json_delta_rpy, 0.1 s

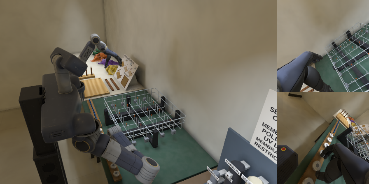R 217 38 60, 0 0 -100, -9 100 0, 46, tips 15 16 124, 24 77 125, 6 77 125, -10 40 66, -22 39 59. L 400 460 446, 0 0 -100, -100 0 0, 96, tips 15 12 123, 21 -106 124, 4 -106 125, -13 -107 122, -28 -104 102. Base. Camera 29 -911 986, 34 81 -48, 92 -39 0

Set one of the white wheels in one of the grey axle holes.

{"right": {"position": {"x": 0.0, "y": 0.0, "z": -6.0}, "grip": 0.42, "thumb": {"thumb_x": -0.1, "thumb_y": 5.2, "thumb_z": 0.0}, "index": {"index_x": 0.0, "index_y": -4.1, "index_z": 0.0}, "middle": {"middle_x": -0.2, "middle_y": -3.7, "middle_z": 0.3}}}
